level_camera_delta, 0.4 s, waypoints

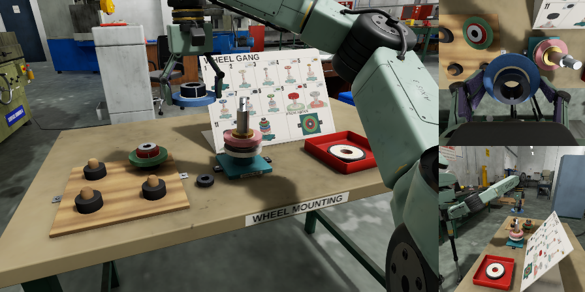R -61 156 595, 0 100 0, 96 0 29, 99. Base. Camera 359, -1 42 91, 100 3 0

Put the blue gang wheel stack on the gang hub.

R607490556500500499492
